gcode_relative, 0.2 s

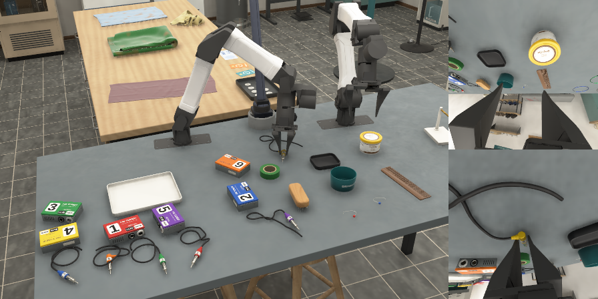R 233 19 15, 42 -16 -89, 36 93 0, 18. L 267 264 142, 52 -17 -84, 32 95 0, 75. Camera 1529 -363 831, -85 12 -51, 17 99 -4

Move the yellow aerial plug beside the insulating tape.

T1 G91 G1 X-0.6 Y-1.4 Z2.6 A-0.6 B0.2 C0.0 S51.4
